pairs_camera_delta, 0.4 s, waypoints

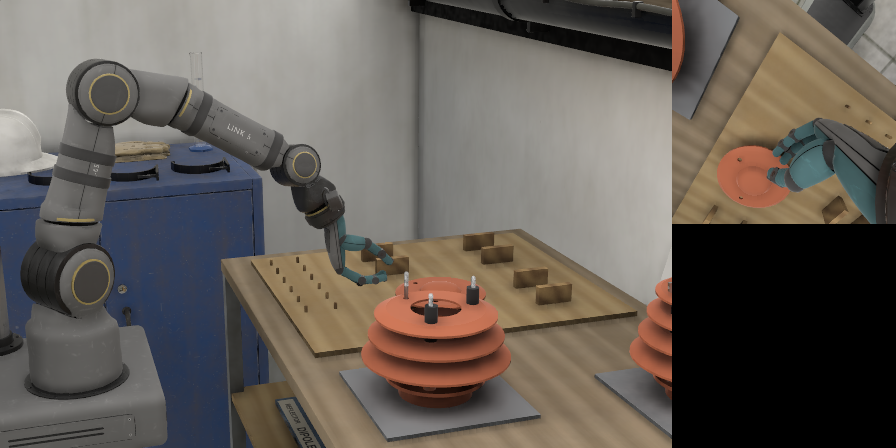R 74 69 1654, 93 32 17, -36 88 30, 13, tips 12 26 104, 20 53 105, 5 52 105. Base. Camera 628, -1 -96 -28

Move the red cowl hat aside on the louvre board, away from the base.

position x=+0 y=+29 z=+21 rotation rx=-3.3 ry=-4.8 rz=-1.4 grip=+1 thumb thumb_x=+0 thumb_y=+0 thumb_z=+0 index index_x=+0 index_y=+0 index_z=+0 middle middle_x=+0 middle_y=+0 middle_z=+0
